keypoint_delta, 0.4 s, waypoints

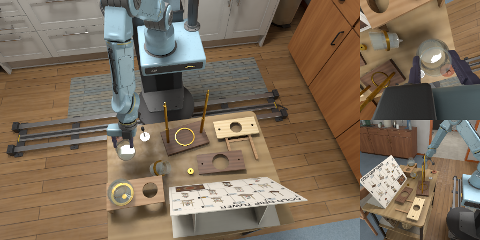R -193 873 390, -3 90 -44, -100 -3 1, 52. Base. Camera 1742, 0 87 50, 100 0 0

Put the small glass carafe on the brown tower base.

R575441594498501508517501500
